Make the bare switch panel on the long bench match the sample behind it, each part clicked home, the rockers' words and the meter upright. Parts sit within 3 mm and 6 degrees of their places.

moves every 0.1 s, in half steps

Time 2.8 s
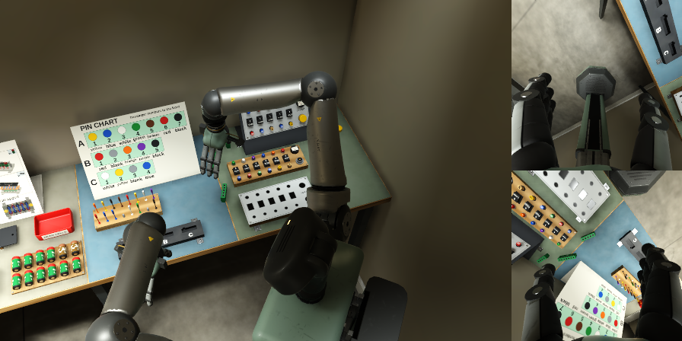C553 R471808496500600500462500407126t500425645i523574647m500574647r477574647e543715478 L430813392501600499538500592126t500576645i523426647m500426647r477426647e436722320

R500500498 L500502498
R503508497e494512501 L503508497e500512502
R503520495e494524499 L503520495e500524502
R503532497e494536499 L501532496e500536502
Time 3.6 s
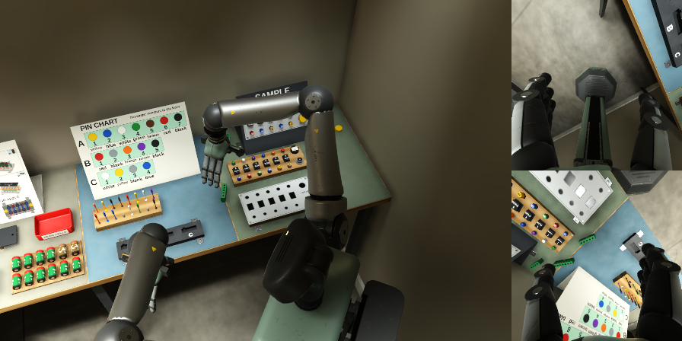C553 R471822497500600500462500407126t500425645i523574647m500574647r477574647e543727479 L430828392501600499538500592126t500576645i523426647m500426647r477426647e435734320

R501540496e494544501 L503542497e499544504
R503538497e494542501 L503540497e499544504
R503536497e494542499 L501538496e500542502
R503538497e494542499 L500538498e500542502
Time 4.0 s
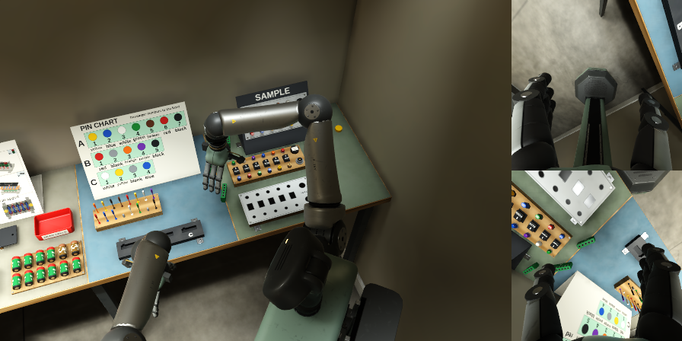C553 R471831496500600500462500407126t500425645i523574647m500574647r477574647e543736479 L430837392501600499538500592126t500576645i523426647m500426647r477426647e435744320

R501538496e494542501 L500540498e499542504
R500536498e494540499 L501536496e499540504
R500538498e494542501 L501540496e500542502
R503538497e494542499 L503540497e500542502
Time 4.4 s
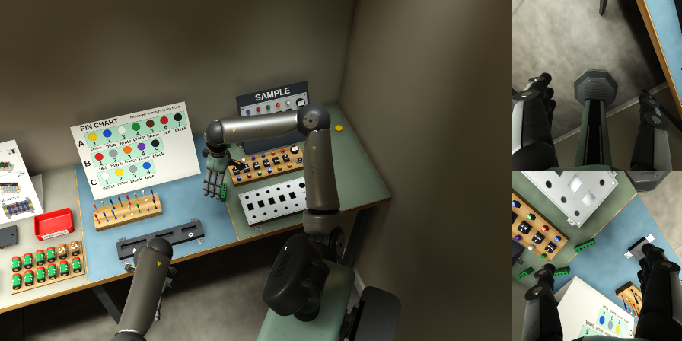C553 R471840496500600500462500407126t500425645i523574647m500574647r477574647e543745479 L430846392501600499538500592126t500576645i523426647m500426647r477426647e435753320

R503538497e494540499 L502538498e499542504
R500536498e494540499 L500536498e499540504
R500538498e494542501 L501538496e500542502
R501536496e494542499 L501538496e500542502
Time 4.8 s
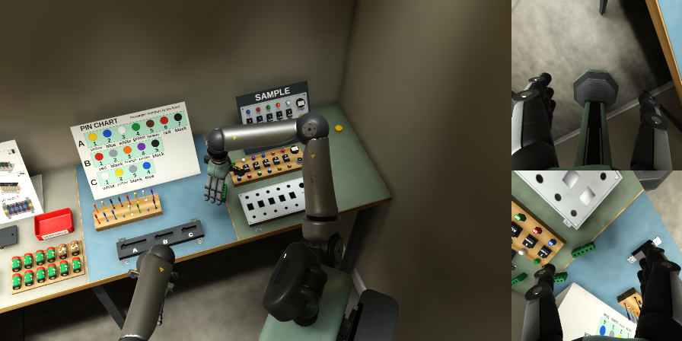C553 R471849496500600500462500407126t500425645i523574647m500574647r477574647e543754479 L430855392501600499538500592126t500576645i523426647m500426647r477426647e435761320

R501530496e495538497 L502530498e503538503
R501518496e495528495 L502520498e503528503
R502508498
hold
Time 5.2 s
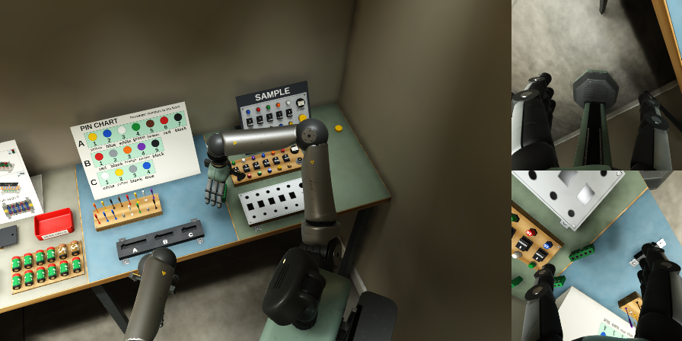C553 R471852496500600500462500407126t500425645i523574647m500574647r477574647e543760478 L430858392501600499538500592126t500576645i523426647m500426647r477426647e436767320

hold
hold
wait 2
Ri500504498r500504498
Ri500513494r500513494
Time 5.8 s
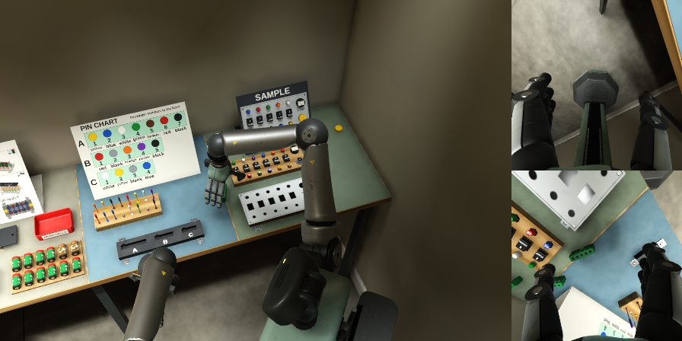C553 R471853496500600500462500407126t500425645i523576646m500574647r477576646e543760478 L430858392501600499538500592126t500576645i523426647m500426647r477426647e436767320

Ri500518490r500518490
Ri500523485r500523485
Ri500516489r500516489
Ri500511492r500511492
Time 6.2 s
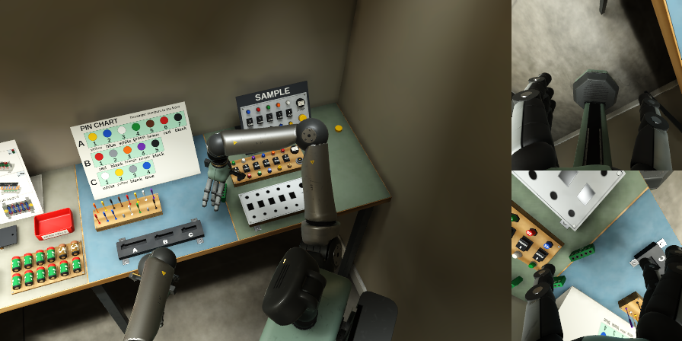C553 R471853496500600500462500407126t500424645i523599632m500574647r477599632e543760478 L430858392501600499538500592126t500576645i523426647m500426647r477426647e436767320

hold
hold
R516500510t500501500m500499500
R531502525t500505500m500495500
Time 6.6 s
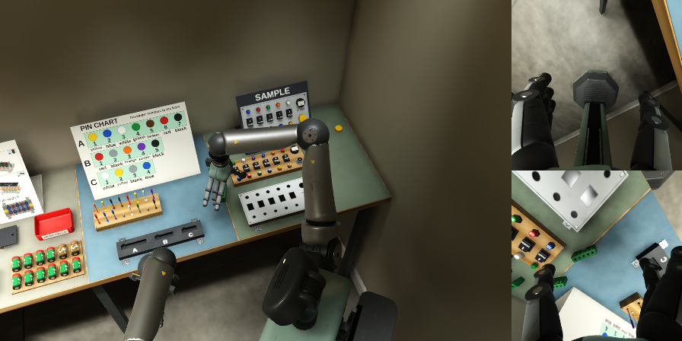C553 R473853498500600500462500407126t500425645i523602629m500573647r477602629e544760478 L430858392501600499538500592126t500576645i523426647m500426647r477426647e436767320

R550506544t500508500m500492500
R563510557500502500500t500510500m500490500
R563510557500512500500t500510500m500490500
R558508554500524500500t500509500m500490500
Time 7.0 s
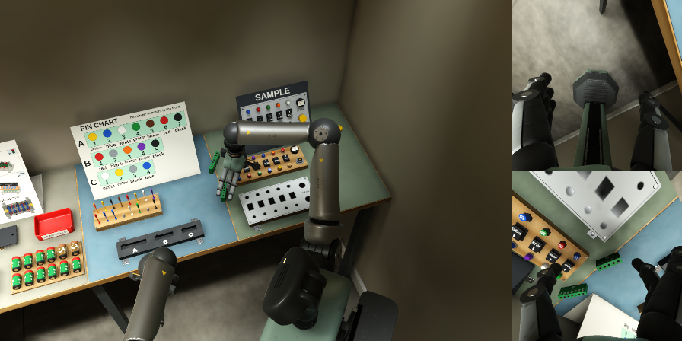C553 R485855511500600499457499410106t500437646i523602629m500560647r477602629e552763481 L430858392501600499538500592126t500576645i523426647m500426647r477426647e436767320

R554508549500532500500t500507499m500490499
R553508547500536500500t500506499m500489499
R553508547500536500500t500506500m500489500e522508503
R553506549500536502500t500507500m500489500e519502498
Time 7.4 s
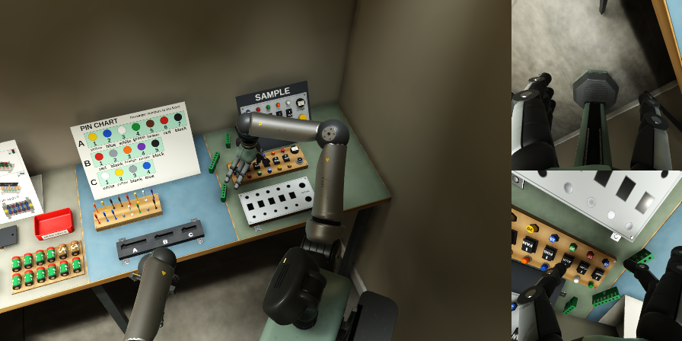C553 R496858522499600499435498424086t500444645i523602629m500547646r477602629e560767483 L430858392501600499538500592126t500576645i523426647m500426647r477426647e436767320

R554506549500536500500t500508500m500489500
R554508549500536500500t500509500m500489500
R553508549500536500500t500509500m500489500
R553508547500536500500t500509500m500495500e513512505
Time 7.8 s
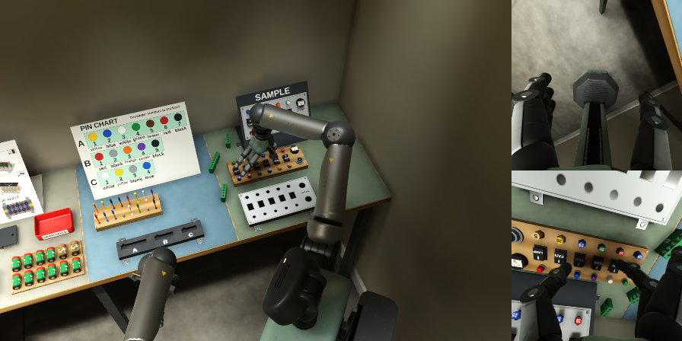C553 R508860533498600498416497445064t500453645i523602629m500534646r477602629e565770485 L430858392501600499538500592126t500576645i523426647m500426647r477426647e436767320

R553506547502536502500t500509500m500495500e506502499
R553506549502536502500t500509500m500496500
R554506549500528500500t500509500
R558508552500520500500t500506500m500499500
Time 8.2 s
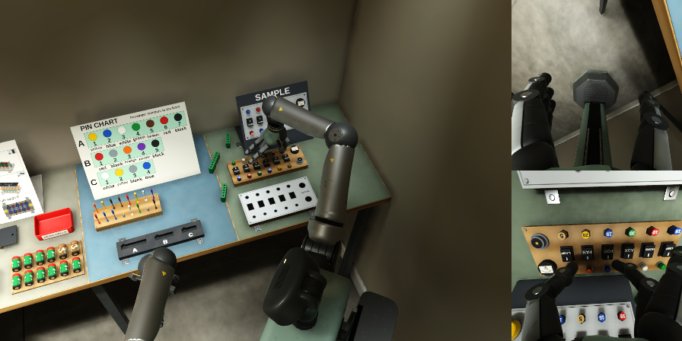C553 R520862544496600498406496466050t500463645i523602629m500531647r477602629e567772485 L430858392501600500538500592126t500576645i523426647m500426647r477426647e436767320

R559510554500510500500t500509498i500498502m500484496r500498502
R554508549t500501500i500501500m500499500r500501500
R539508536t500503500
R526508522
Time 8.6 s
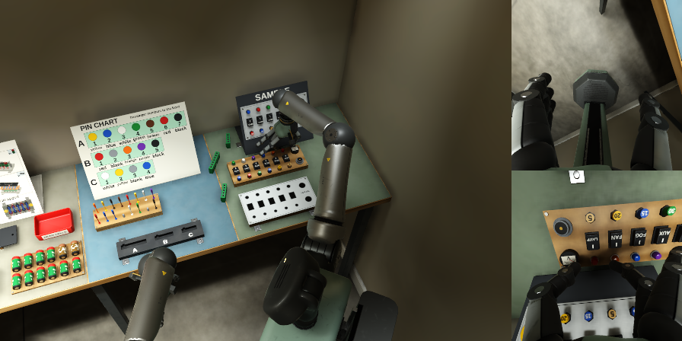C553 R530864554496600498405496469043t500467645i523602630m500528646r477602630e566775487 L430858392501600499538500592126t500576645i523426647m500426647r477426647e436767320

R513504507
R506500499
Rm500501500
hold
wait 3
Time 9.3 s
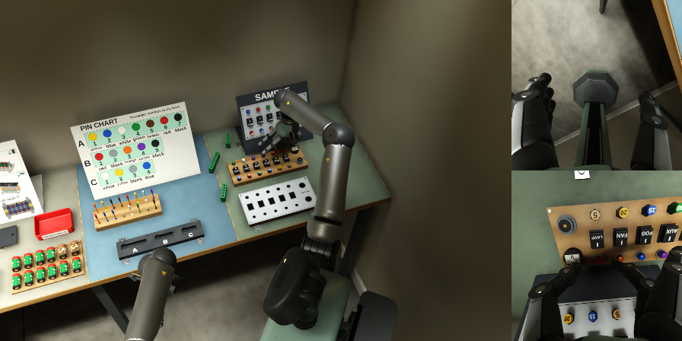C553 R531865555496600499405496469044t500468645i523602630m500530646r477602630e566776488 L430858392501600499538500592126t500576645i523426647m500426647r477426647e436767320

R501496494
hold
hold
hold
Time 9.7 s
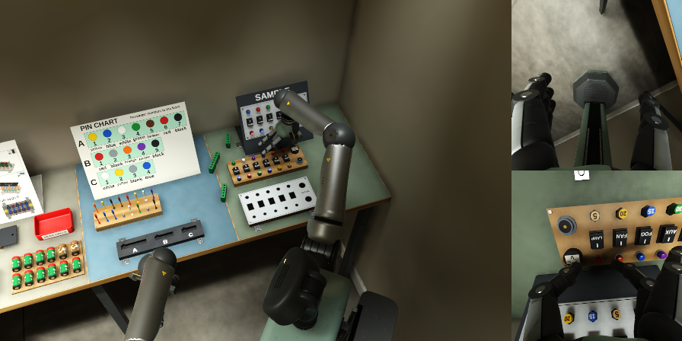C553 R531864555496600499405496469044t500468645i523602630m500530646r477602630e566775488 L430858392501600499538500592126t500576645i523426647m500426647r477426647e436767320

R518498502
R538500506
R549516511
R549530511502502498500
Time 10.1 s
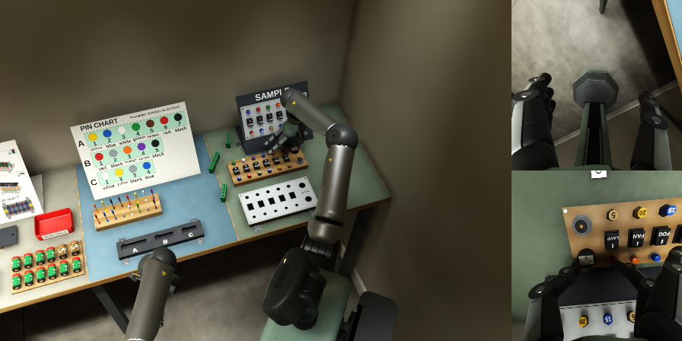C553 R539867557497600499405496469044t500468645i523602630m500530646r477602630e568777488 L430858392501600499538500592126t500576645i523426647m500426647r477426647e436767320

R533534507
R512528501
R503514497
hold
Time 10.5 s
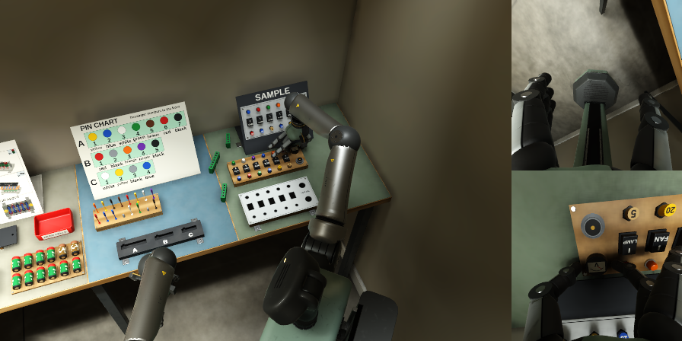C553 R541872558497600499405497469044t500468645i523602630m500530646r477602630e571780489 L430858392501600499538500592126t500576645i523426647m500426647r477426647e436767320

R501498496
hold
R500498498t500502500m500499500
R500498498t500505500m500495500
R500500498500498500500t500505500
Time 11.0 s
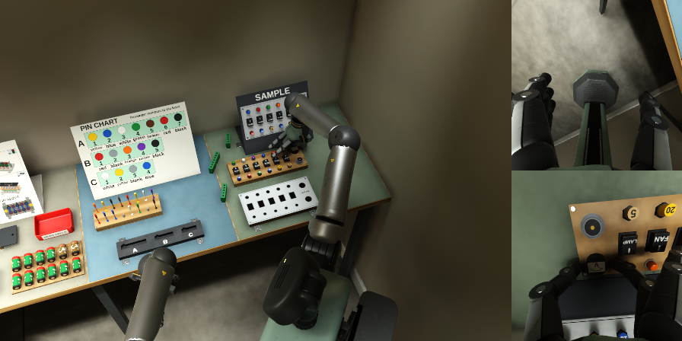C553 R541873558497600500405497469041t500469645i523602630m500528646r477602630e571780489 L430858392501600499538500592126t500576645i523426647m500426647r477426647e436767320

Rt500505500m500495500
R501498496t500505500m500495500
R501496496t500504499i500500499m500495499r500500499
Rt500509497i500498502m500486495r500498502
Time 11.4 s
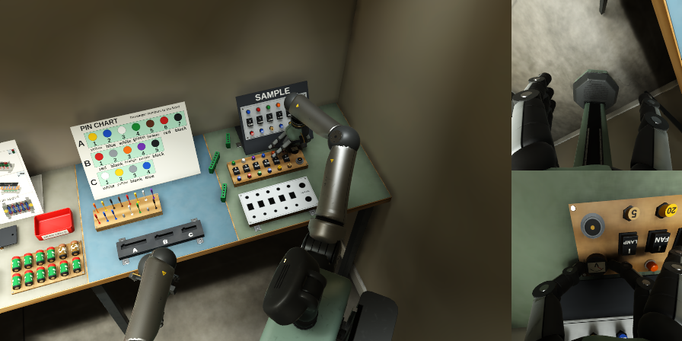C553 R541873558497600499405497469033t500474645i523601630m500524647r477601630e571780489 L430858392501600499538500592126t500576645i523426647m500426647r477426647e436767320

R501496496t500514495i500495504m500478492r500495504
R501492496t500515495i500494505m500477491r500494505
R501474496t500516495i500493505m500476491r500493505
R501454494i500494505r500494505
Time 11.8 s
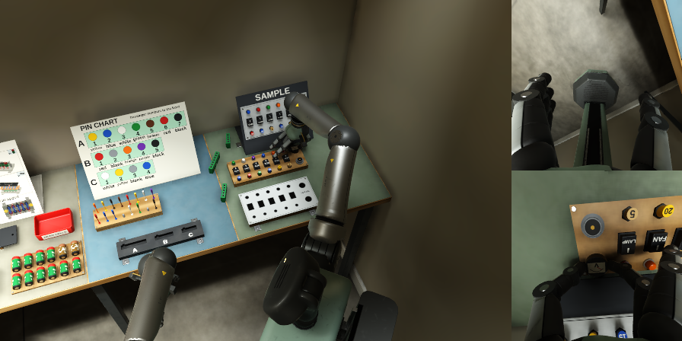C553 R541871558497600499405497469030t500475644i523595636m500523646r477595636e570779489 L430858392501600499538500592126t500576645i523426647m500426647r477426647e436767320

R504444474i500494504r500494504
R507446450i500494504r500494504
R513464425
R516486409e573480457
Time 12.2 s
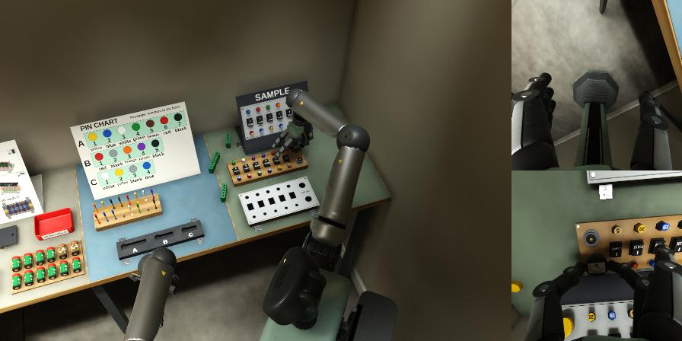C553 R542861549497600500405497469030t500475644i523588641m500523646r477588641e578773482 L430858392501600499538500592126t500576645i523426647m500426647r477426647e436767320

R516498401i500497501r500497501e574484453
R513500398498500502500e568490454
R512500400i500497501r500497501
R513498407i500495502r500495502
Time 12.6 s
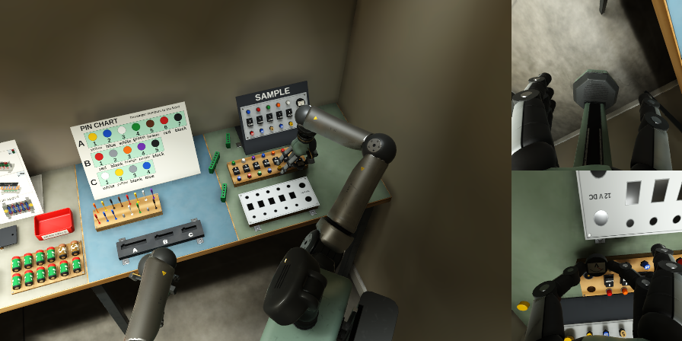C553 R545861528496600500405496469030t500475644i523584642m500523646r477584642e595770471 L430858392501600499538500592126t500576645i523426647m500426647r477426647e436767320

R512504419i500494503r500494503
R509510434
R504518462
R502520484
